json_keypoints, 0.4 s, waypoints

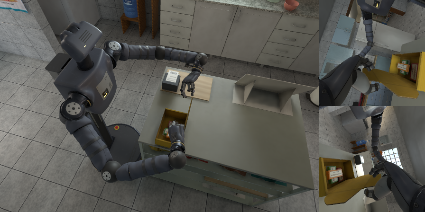R 570 -117 1134, 27 61 -74, -62 70 35, 45, tips 15 17 125, 24 77 126, 6 77 125, -10 40 66, -22 39 60. L 570 133 1133, 26 -61 -74, 63 69 -35, 46, tips 15 -16 124, 23 -77 125, 6 -78 125, -10 -40 66, -21 -39 60. Base. Camera 586 -565 2002, -15 54 -83, 96 28 1
{"right": {"points": [537.7, -190.8, 1222.8, 590.7, -140.5, 1122.2, 550.2, -94.5, 1145.1], "thumb": [15.2, 16.7, 124.6], "index": [23.9, 77.2, 125.7], "middle": [6.1, 77.1, 125.4], "ring": [-9.9, 40.4, 66.0], "little": [-21.6, 39.3, 59.7]}, "left": {"points": [538.4, 206.4, 1222.5, 590.8, 155.6, 1121.7, 549.3, 109.7, 1144.9], "thumb": [14.9, -16.1, 124.4], "index": [23.5, -76.9, 125.1], "middle": [5.9, -77.5, 124.7], "ring": [-10.0, -40.3, 66.2], "little": [-21.4, -39.1, 59.9]}, "base": [0.0, 0.0, 0.000]}

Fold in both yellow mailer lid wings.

{"right": {"points": [553.9, -189.3, 1188.9, 607.4, -139.9, 1087.9, 567.0, -93.1, 1111.0], "thumb": [15.3, 16.4, 124.6], "index": [23.6, 77.5, 125.8], "middle": [6.1, 77.6, 125.9], "ring": [-9.9, 40.4, 66.1], "little": [-21.1, 38.5, 59.8]}, "left": {"points": [555.9, 206.1, 1187.7, 607.9, 156.2, 1086.2, 566.8, 109.8, 1109.6], "thumb": [15.5, -15.9, 124.1], "index": [23.3, -76.9, 125.2], "middle": [5.8, -77.7, 124.7], "ring": [-10.3, -40.6, 65.5], "little": [-20.9, -39.4, 59.5]}}
